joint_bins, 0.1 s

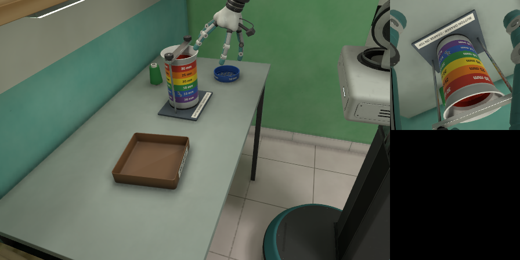R joints 14 12 121 17 28 -36, 577 -91 275, 37 5 -93, 92 14 37, 158, tips 0 -90 147, 85 -28 147, 53 73 147, -53 73 147, -85 -28 147. Torso joints 866. Camera 317 868 671, 29 -74 -61, -95 -32 -6

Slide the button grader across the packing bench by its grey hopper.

128 129 126 121 128 146 255 128 128 128 128 128 128 128 128 128 128 128 128 128 128 128 128
